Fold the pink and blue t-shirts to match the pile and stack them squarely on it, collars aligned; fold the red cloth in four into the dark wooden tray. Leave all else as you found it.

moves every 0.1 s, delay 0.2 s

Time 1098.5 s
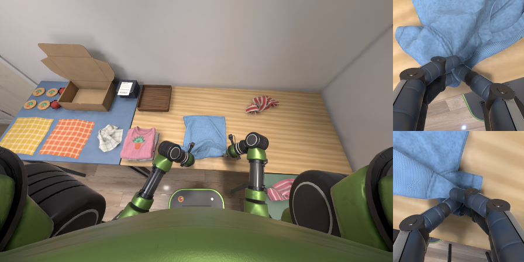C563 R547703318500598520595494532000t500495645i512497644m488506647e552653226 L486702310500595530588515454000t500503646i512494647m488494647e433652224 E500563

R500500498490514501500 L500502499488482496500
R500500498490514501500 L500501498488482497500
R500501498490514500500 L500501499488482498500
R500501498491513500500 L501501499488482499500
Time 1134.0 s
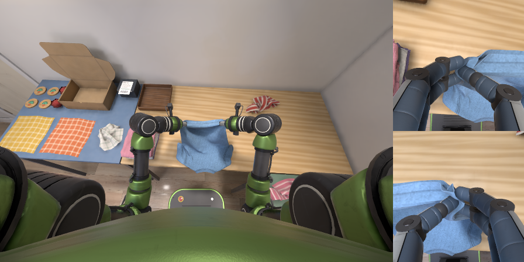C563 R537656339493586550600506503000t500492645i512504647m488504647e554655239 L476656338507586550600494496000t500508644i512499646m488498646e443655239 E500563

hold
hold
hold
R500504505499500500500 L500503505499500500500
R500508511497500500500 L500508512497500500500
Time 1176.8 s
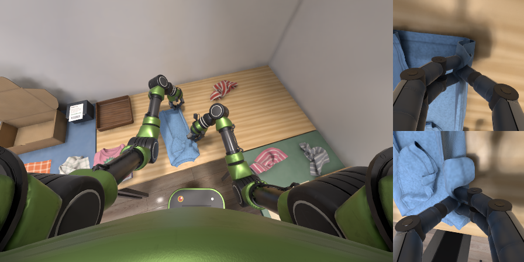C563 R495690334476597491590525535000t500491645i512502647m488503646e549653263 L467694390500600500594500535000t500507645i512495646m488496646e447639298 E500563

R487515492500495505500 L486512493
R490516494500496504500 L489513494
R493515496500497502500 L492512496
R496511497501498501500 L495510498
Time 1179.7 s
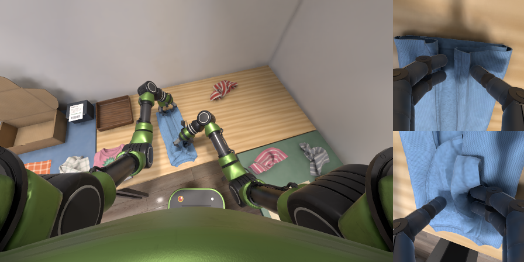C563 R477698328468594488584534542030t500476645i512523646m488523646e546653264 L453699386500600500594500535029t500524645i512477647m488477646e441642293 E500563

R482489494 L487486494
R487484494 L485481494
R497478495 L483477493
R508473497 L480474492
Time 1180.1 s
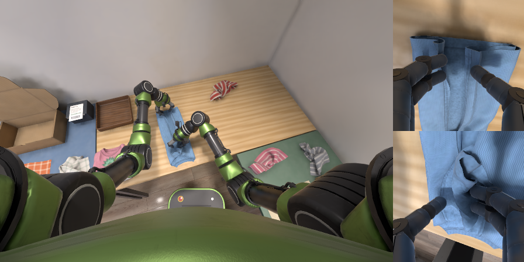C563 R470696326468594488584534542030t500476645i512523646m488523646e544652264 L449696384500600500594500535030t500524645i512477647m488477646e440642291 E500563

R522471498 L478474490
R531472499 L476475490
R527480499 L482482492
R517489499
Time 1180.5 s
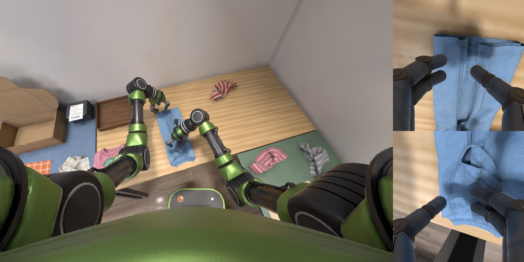C563 R471688325468594488584534542030t500476645i512523646m488523646e545652264 L443689382500600500594500534030t500524645i512477647m488477646e438643290 E500563

R507496499
L499498499
hold
hold
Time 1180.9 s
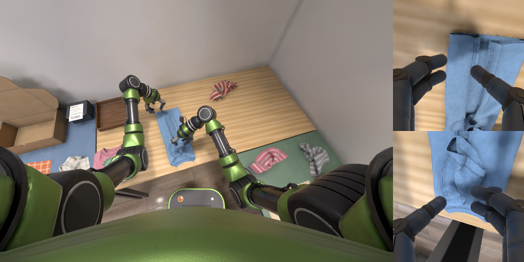C563 R478684325468594488584534542030t500476645i512523646m488523646e547653262 L439685380500600500594500535030t500524645i512477647m488477646e436643290 E500563

hold
R501500500500503498500t500497500i500503500m500503500 L501499499
R502501501500506496500
R502503503500510494500
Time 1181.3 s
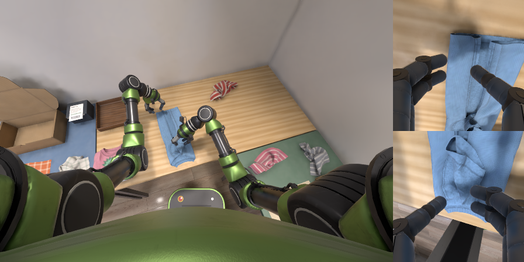C563 R478684325468594488584534542030t500476645i512523646m488523646e547653262 L438685380500600500594500535030t500524645i512477647m488477646e436643290 E500563

R503506504500513492500
R503509505500515490500
R503510504500516489500
R502511503500517489500
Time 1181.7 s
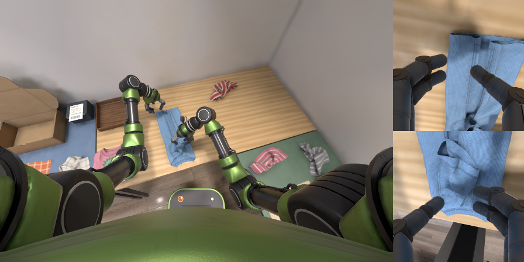C563 R479685327473596491590528533036t500473645i512526646m488526646e547653261 L438685380500600500594500535030t500524645i512477647m488477646e436643290 E500563

R501513502501517489500
R500515501501515490500
R500516500501513491500
R500519499501512493500
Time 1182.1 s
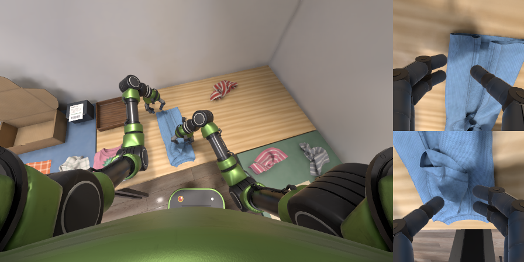C563 R479689328484599494597517515036t500473645i512526646m488526646e547653260 L438685380500600500594500535030t500524645i512477647m488477646e436643290 E500563

R500521499502511493500
R500520498502509495500
R500516499501507496500
R501510499501505498500
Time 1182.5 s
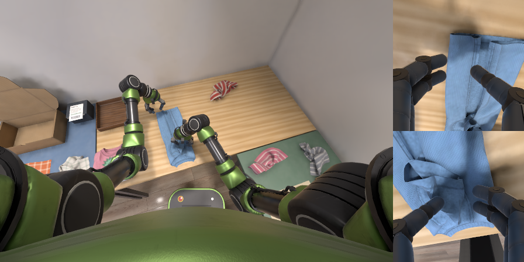C563 R479695328492600497600508502036t500473645i512526646m488526646e547654258 L438685380500600500594500535030t500524645i512477647m488477646e437643290 E500563

hold
R501501499
hold
hold
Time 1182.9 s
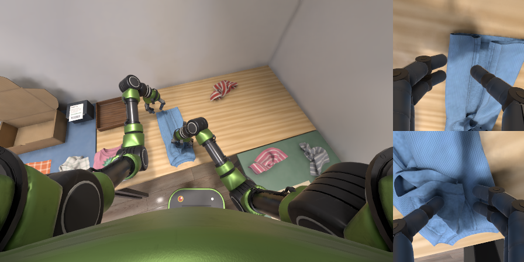C563 R479699328495600498600505497036t500473645i512526646m488526646e547654257 L438685380500600500594500535030t500524645i512477647m488477646e437643290 E500563

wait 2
R499499499t500505500i500495500m500495500
R498499499
R497499499
R497500499t500505500i500495500m500495500
R497500499t500505500i500495500m500495500
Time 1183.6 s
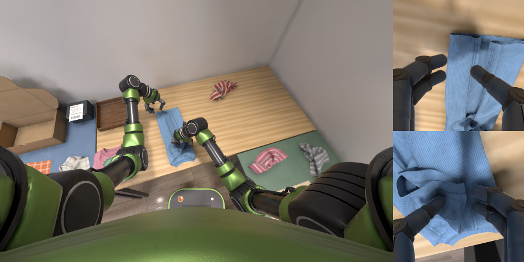C563 R479699328495600499600505496030t500476645i512523646m488523646e547654257 L438685380500600500594500535030t500524645i512477647m488477646e437643290 E500563

R497499500
R497499500t500505500i500495500m500495500
R497499499t500505500i500495500m500495500
R497500499
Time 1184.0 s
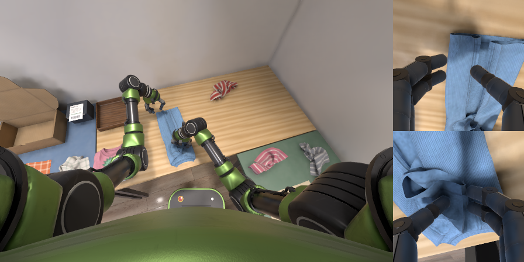C563 R478699328495600499600505497019t500481645i512518646m488518646e547654257 L438685380500600500594500535030t500524645i512477647m488477646e437643290 E500563

R497499499t500505500i500495500m500495500
R497499499t500505500i500495500m500495500
R497499499i500495500m500495500
R497500499t500505500i500495500m500495500
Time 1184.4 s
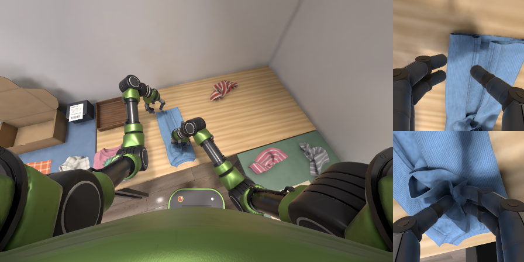C563 R477699328495600499600505497010t500486645i512513646m488513647e546654258 L438685380500600500594500535030t500524645i512477647m488477646e437643290 E500563

R497499499t500505500i500495500m500495500
Rt500505500i500495500m500495500
Rt500505500i500494500m500494500
Rt500502499i500493499m500493499
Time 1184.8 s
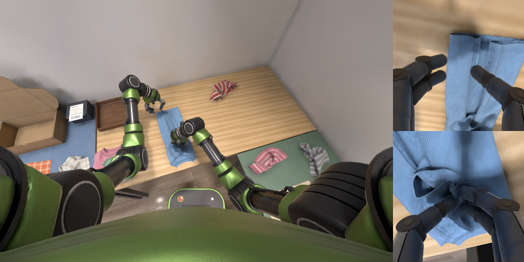C563 R476699328495600499600505497000t500491646i512508647m488508647e546654258 L438685380500600500594500535030t500524645i512477647m488477646e437643290 E500563

Rt500504498i500496498m500496498
Rt500516493i500487494m500487494
Rt500527485i500480489m500480489
Rt500533479i500474485m500474485
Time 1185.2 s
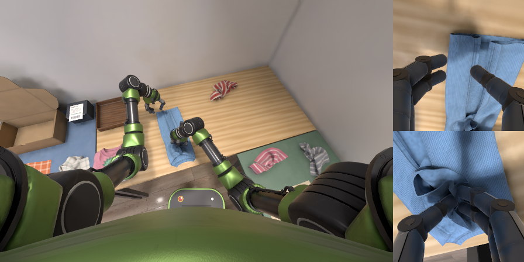C563 R475698328495600499600505496000t500491647i512506648m488506648e546654258 L438685380500600500594500535030t500524645i512477647m488477646e437643290 E500563

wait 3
R501500499
hold
hold
R501500499
hold
R501498499500499500500
R502494499500497501500
R502489499499496501500
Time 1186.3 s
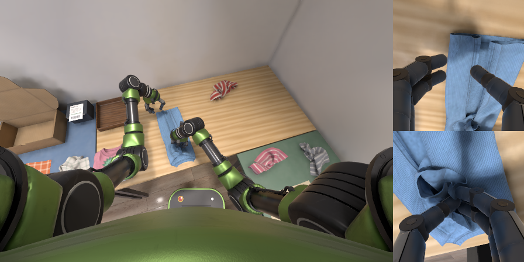C563 R475699328495600499600505497000t500494646i512504647m488506647e546654258 L438685380500600500594500535030t500524645i512477647m488477646e437643290 E500563

R503486499499494502500
R503484500499493503500
R503483499500493503500
R503484499500494503500
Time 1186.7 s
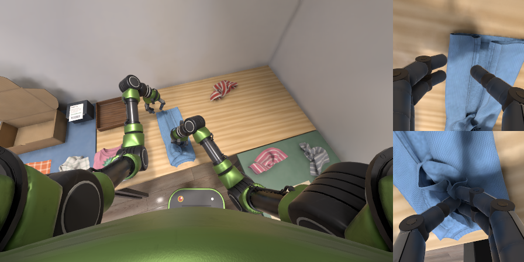C563 R476696328494600497600506501000t500494646i512504647m488506647e546653259 L438685380500600500594500535030t500524645i512477647m488477646e437643290 E500563

R502487499500495502500
R502492499499497501500
hold
hold
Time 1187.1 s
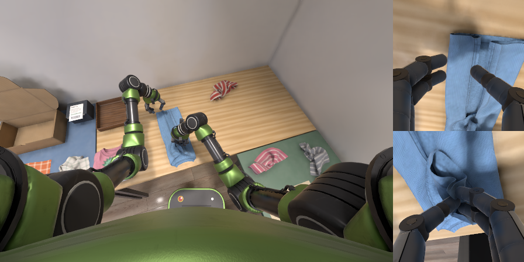C563 R477691328491600497599510508000t500494646i512504647m488506647e546653260 L438685380500600500594500535030t500524645i512477647m488477646e436643290 E500563

hold
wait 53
R503494500501500499500
R505489500
R510481500502500497500
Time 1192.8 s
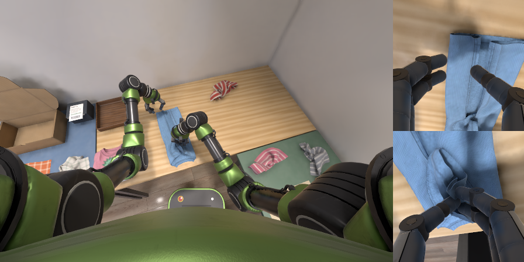C563 R477690328491599496599510509000t500494645i512504647m488506647e545653260 L438685380500600500594500535030t500524645i512477647m488477646e437643290 E500563

R514478500502500496500
R517477501502500495500
R520480503502500495500
R523483504502500494500
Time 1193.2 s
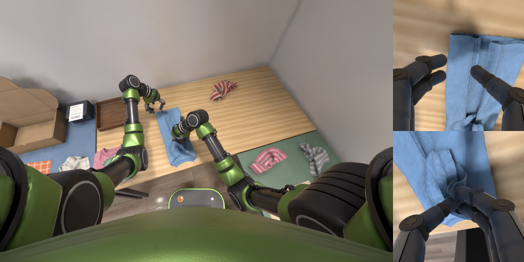C563 R479686328493600498599507509000t500494645i512504647m488506647e545653260 L438685380500600500594500535030t500524645i512477647m488477646e437643290 E500563

R526485505502500494500
R528488506502500493500
R529490507502500493500
R529494507502500493500
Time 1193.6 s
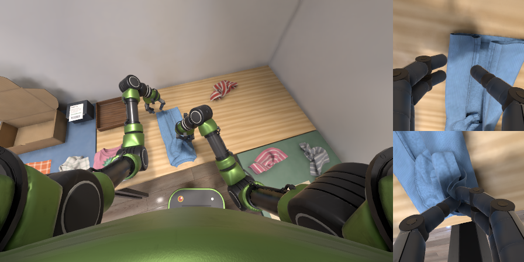C563 R486680330499600500600501509000t500494645i512504647m488506647e546653261 L438685380500600500594500535030t500524645i512477647m488477646e437643290 E500563

R528498507502500493500
R527503507502500494500
R527508507502500494500
R527512507503500494500
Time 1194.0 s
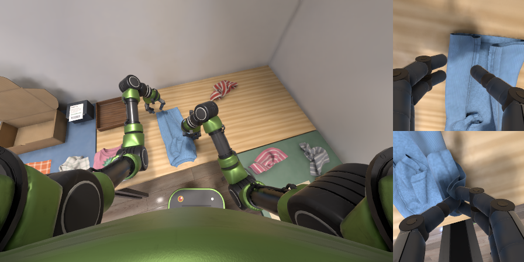C563 R495678332506600502599494509000t500494645i512504647m488505647e546653261 L438685380500600500594500535030t500524645i512477647m488477646e436643290 E500563

R526516507503500494500
R522516506502500495500
R517514504501500496500
R510509502501500497500
